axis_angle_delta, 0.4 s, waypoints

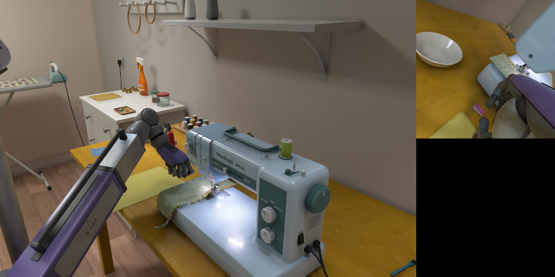R 357 480 36, 2 3 -100, 84 -54 0, 4, tips 18 31 104, 18 64 104, 6 36 86, -9 32 78, -18 32 70. Camera 467 -530 579, -1 93 -37, 100 0 -2

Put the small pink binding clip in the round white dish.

position: 0.7 -0.5 -0.5; gripper: 0.5; thumb: 0.0 0.0 0.0; index: -0.1 0.2 0.0; middle: 0.0 0.0 0.0; ring: 0.0 -0.1 -0.1; little: 0.0 0.0 0.1
